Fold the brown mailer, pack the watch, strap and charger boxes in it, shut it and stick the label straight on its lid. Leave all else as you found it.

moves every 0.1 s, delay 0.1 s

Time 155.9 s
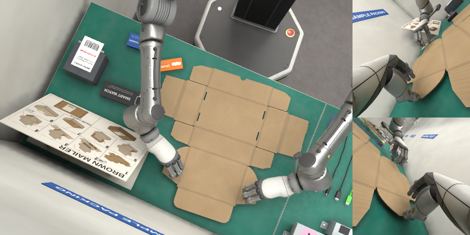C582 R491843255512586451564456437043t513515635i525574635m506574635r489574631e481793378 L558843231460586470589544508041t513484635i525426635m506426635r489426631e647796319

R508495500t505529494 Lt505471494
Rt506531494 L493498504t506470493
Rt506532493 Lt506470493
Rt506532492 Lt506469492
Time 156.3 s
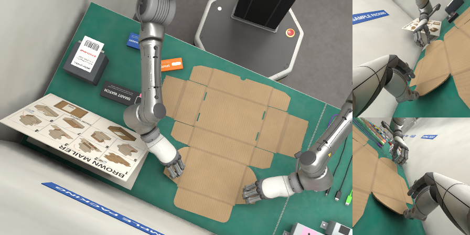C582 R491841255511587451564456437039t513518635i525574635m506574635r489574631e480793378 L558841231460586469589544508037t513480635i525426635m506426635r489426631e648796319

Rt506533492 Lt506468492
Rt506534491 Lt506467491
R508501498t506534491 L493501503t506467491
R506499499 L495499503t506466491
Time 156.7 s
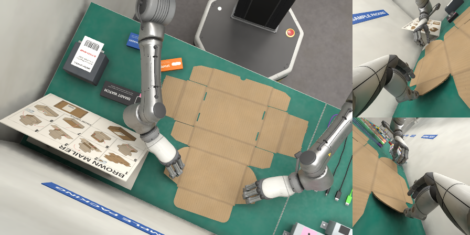C582 R490841255511587451564457437036t514522635i525574635m506574635r489574631e480793378 L558841231461587469590544508036t514478635i525426635m506426635r489426631e648795318

R501499500 L501498501t506466490
R490502504 L511501497t506468490
R483508506 L517508494
R487517505t503513494 L513517496t502488495
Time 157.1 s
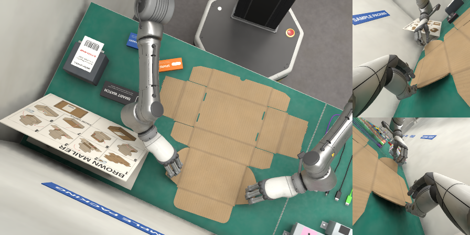C582 R488840256512587451564456437017t517541631i525574635m506574635r489574631e479792379 L561840230460586470589544508015t518458630i525426635m506426635r489426631e650795318

R494518503t497486504 L506517499t497515506
R501511504t495477507 L502510503t495525508
R501502503t496478507 Lt496523507
Rt497486503 Lt497515503
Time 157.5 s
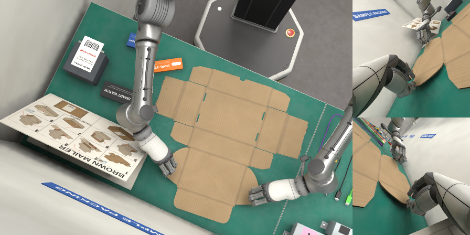C582 R485847257514586451563454438017t517541631i525574635m506574635r489574631e480793378 L564846229458586470589546508016t517458631i525426635m506426635r489426631e649795318

Lt499506501
hold
hold
R501498502
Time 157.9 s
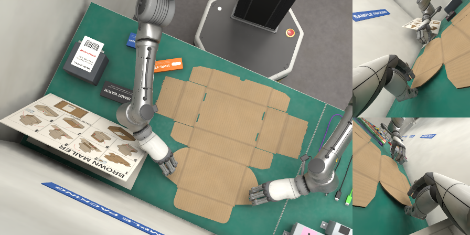C582 R485847257513586451563454438030t515527634i525574635m506574635r489574631e480792378 L564846229458586470589546508030t515472634i525426635m506426635r489426631e649795318

R501497502
L501498502
hold
hold
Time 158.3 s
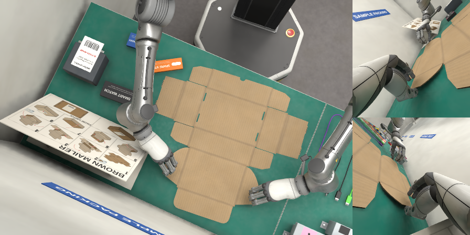C582 R485846257513586451563454438031t515527634i525574635m506574635r489574631e480793378 L564846229458586470589546508030t515472634i525426635m506426635r489426631e649795319

R502501501 L497500502500499500500
R503502500 L494502503
R506502499 L492502504
R508500498 L492500504
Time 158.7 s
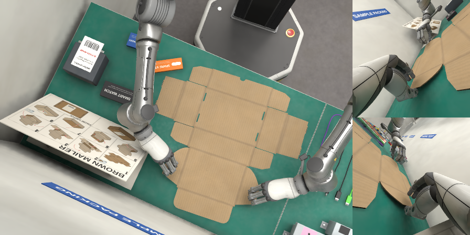C582 R486847257513586451563454438031t515527634i525574635m506574635r489574631e480793378 L563847229459586470589546509030t515472634i525426635m506426635r489426631e648796319

R508499499 L493499504
R507497499t500502500 L493498504
R507494499t501505500 L493494504t501496500
R508490499t501507500 L493490504t501493500
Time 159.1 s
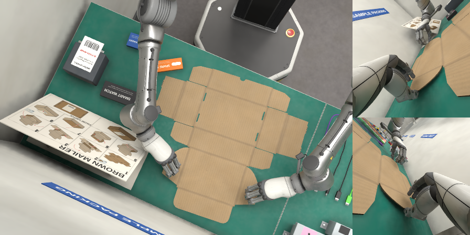C582 R488847256513586451563455437035t514522634i525574635m506574635r489574631e481793377 L561847230459586470589545509035t514478635i525426635m506426635r489426631e647796319

R509484500499500499500t502510500 L492484505t502490499
R511480499498500498500t502512499 L490480506500500502500t502488499
R515477498497500496500t502514498 L486477507500500505500t502486498
R519478497495499494500t503515498 L483479508500500508500t503485498
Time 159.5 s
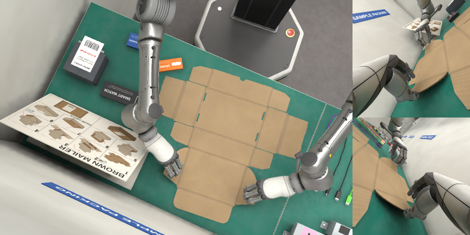C582 R490841255513586450563454438037t514520635i525574635m506574635r489574631e480793379 L559841231459586469589546509038t513480635i525426635m506426635r489426631e648796319

R523483495493499492500t503515498e506504499 L479483510500500510500t503484497
R525488494492500491500e511506498 L477488511499500512500
R525494495492500491500 L476494511498500513500
R525499496491500491500t500503499 L477499511498500513500t501497499
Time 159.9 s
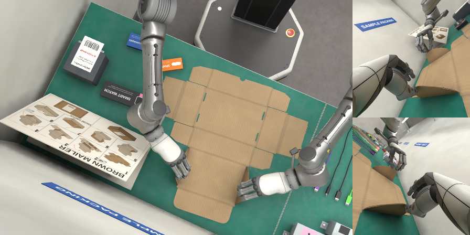C582 R498834253521580443559444442025t516533634i525574635m506574635r489574631e482795380 L551834234449580469582556508024t516467633i525426635m506426635r489426631e647799322

R524506496492500492500t500501499 L478506511499500511500t500499500
R522511496494500494500t500499500 L480511510499500508500t500500501
R520516495t500498500 L482516508t500501501
R517520496500500500500t499497500 L485519506500500500500t500503501
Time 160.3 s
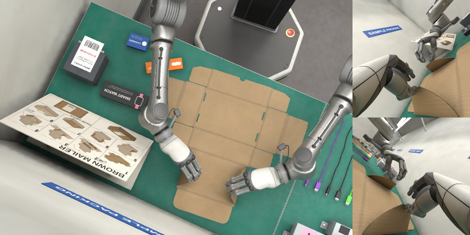C582 R507836250529570435553432449024t516534633i525574635m506574635r489574631e490799378 L541836238437571468573568507023t516466633i525426635m506426635r489426631e639802326

R511521497503500502500t499496501 L489521504500500497500t499505501
R507520498504500503500t499495501 L493521503501500496500t499506501
R504516499503500503500t499494501 L496516502501500496500t499506501
R503511500t499494501 L498510501500500497500t499507501
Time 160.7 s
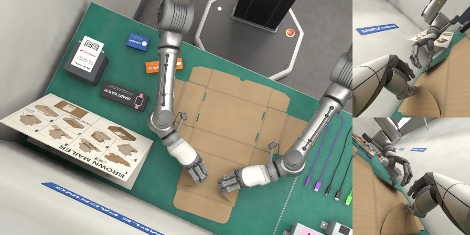C582 R513844248528572437553434448025t516533633i525574635m506574635r489574631e496799374 L536844240439572468574566508024t516467634i525426635m506426635r489426631e633802326

R501505501501500502500t499493501 L500506502500500498500t499508501
R501504501501500501500t498491502 Lt498510501
Rt498490502 Lt498512502
Rt498488502 L499504502t498513502
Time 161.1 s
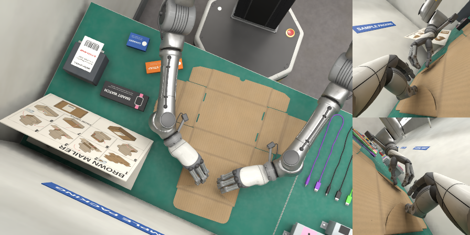C582 R513846248526574438555436447025t516533633i525574635m506574635r489574631e496798372 L536846239441574468576564507023t516465633i525426635m506426635r489426631e631801325

R501502501t498487503 L499502501501500499500t497515503
R500494500502500501500t497486503 L499494501501500497500t497516503
R499483500504500503500t497485503 L499483500501500495500t497517503e512496493
R496466501506500506500 L502467499501500492500t497515502e519493489
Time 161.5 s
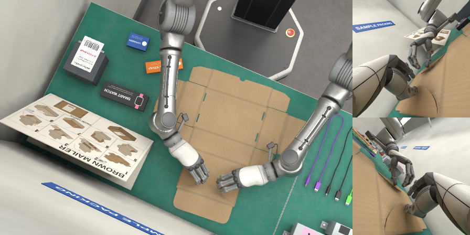C582 R513846248526575439556437446028t515530634i525574635m506574635r489574631e496798373 L536845240442575468577563508027t515469634i525426635m506426635r489426631e632801325

R494454504507500507500 L506454499501500491500
R485455515506499506500t500499499 L520455503501501492500t500502500
R476466526505498504500t501506499 L534466506502502494500t501494499
R471485535504497502500t501508498 L544485511502503495500t502490499
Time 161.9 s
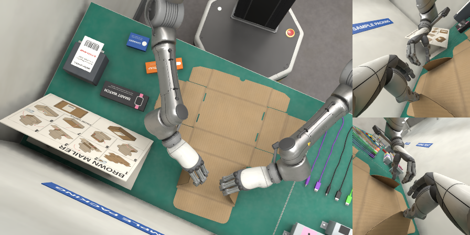C582 R510831250519582446561447441040t513518636i525574635m506574635r489574631e485796377 L539831239451582470584553508041t513484636i525426635m506426635r489426631e642799321

R473499540503496501500t501507499 L546499516502504497500t502491499
R474511545503496501500t501504499 L548511521502505498500t501494499
R476516548503495501500 L548515524502505498500
R478520548503495500500t500501500 L547519525502505498500
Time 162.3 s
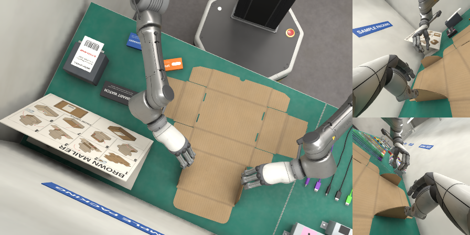C582 R499829265519585451565452441032t515526634i525574635m506574635r489574631e474796390 L558829244455585474588548505031t515474634i525426635m506426635r489426631e658799324

R480521545503496500500 L542521524502504498500
R488524535502497500500 L530524521502503499500
R497527525 L518527518
R502524516 L509524514
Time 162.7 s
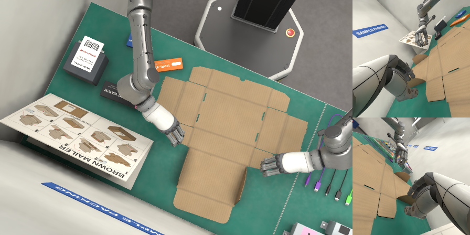C582 R491838283520587455569455443031t515527634i525574635m506574635r489574631e469798405 L574837254456587478589545502030t515472634i525426635m506426635r489426631e672800332

R502518511 L504518511
R503515506 L501515507
R504514502 L498515504
R506510499 L494510503
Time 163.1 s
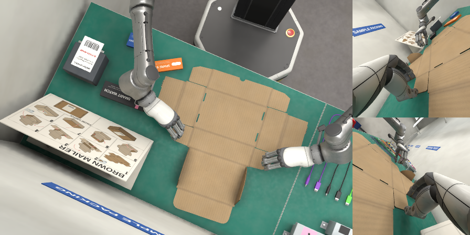C582 R492846288521587455569455443031t515527634i525574635m506574635r489574631e472801408 L577846258456587479589546501030t515472634i525426635m506426635r489426631e673802336

R508504498 L492504503
R510502498 L490502504
R511502497 L490502504t500501501
R510502498 L490502504
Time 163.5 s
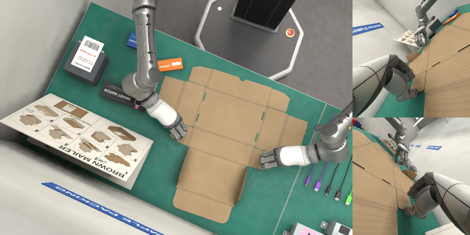C582 R495848287520587455569455443032t514526634i525574635m506574635r489574631e473801407 L574848259456587478589545501031t515474634i525426635m506426635r489426631e671803336

R510501498t501505500 L491501504t501496500
R508499499t501508499 L492499504t501493499
R507496500t502511499 L494496504t502490499
R506493500t502514498 L495493504t502487499
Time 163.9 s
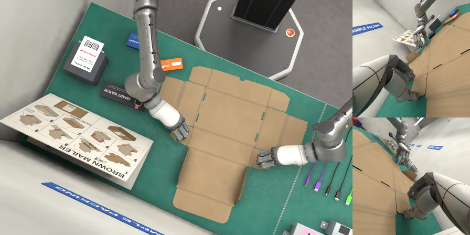C582 R496847286519588456570456443039t513518635i525574635m506574635r489574631e473802406 L572847259457588478590544501039t513481635i525426635m506426635r489426631e670803336

R507489500t503517498 L495490504t503484498
R507488500t503519497 L495488504t503480498
R507488500t504522497 L494488504t504477497
R507489499t504524496 L493489504t504475496
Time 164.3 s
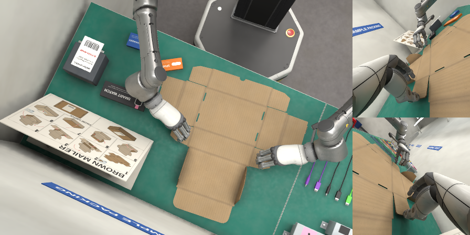C582 R497844286520588456570456443041t513517635i525574635m506574635r489574631e473801407 L572844259457588478590544501042t513485635i525426635m506426635r489426631e671803336

R508491498t505526495 L493491503t505473495
R508494498t505527495 L493494503t505471494
Rt505529494 Lt506469493
Rt505530494 Lt506468493
